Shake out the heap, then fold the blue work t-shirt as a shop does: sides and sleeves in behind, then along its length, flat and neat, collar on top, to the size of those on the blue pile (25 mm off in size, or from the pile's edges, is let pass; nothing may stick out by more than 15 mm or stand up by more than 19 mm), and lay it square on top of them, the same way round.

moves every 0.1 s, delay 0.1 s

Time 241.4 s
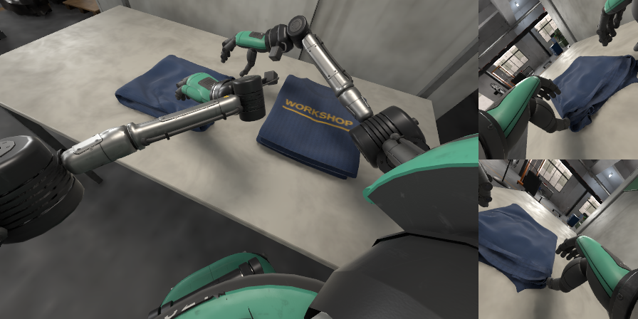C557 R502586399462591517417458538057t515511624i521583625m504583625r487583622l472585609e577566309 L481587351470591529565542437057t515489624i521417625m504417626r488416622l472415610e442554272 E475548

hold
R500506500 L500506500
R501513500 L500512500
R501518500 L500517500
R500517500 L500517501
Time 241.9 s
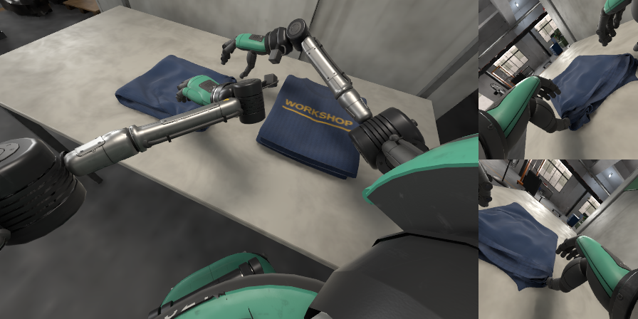C557 R503589399462591518418458538057t515511624i521583625m504583625r487583622l472585609e577567309 L481589351470591529565542437057t515489624i521417625m504417626r488416622l472415610e442555272 E475548

R499516500 L500517500
R500516500 L500516500500499500500
R500516500 L500516500
R500515500 L500516501
R500510500500500501500 L500510500
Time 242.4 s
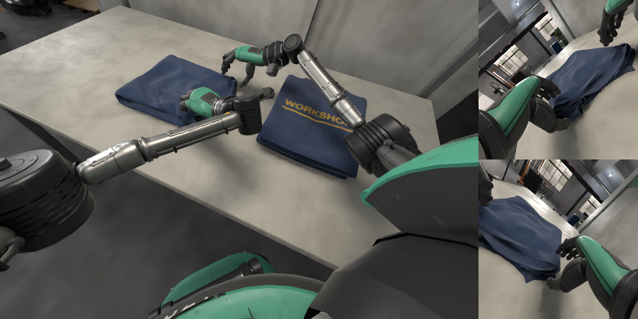C557 R503597399462591518418458538057t515511624i521583625m504583625r487583622l472585609e575570308 L481597351469591529566542438057t515489624i521417625m504417626r488416622l472415610e444559270 E475548

hold
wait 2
L500500500
hold
R500501500 L500501500
R500502500 L500502499
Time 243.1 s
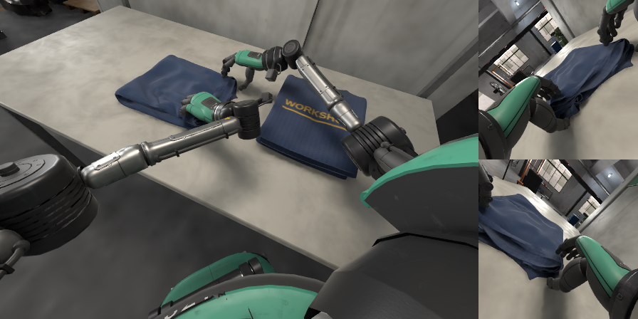C557 R503600399461590518418457538057t515511624i521583625m504583625r487583622l472585609e575571307 L481600352469591529566542438057t515489624i521417625m504417626r488416622l472415610e444560270 E475548

R500503499 L500503499
R500503499 L500503500
R500503500 L500503500
R500502500 L501503500
R500502500 L500503500
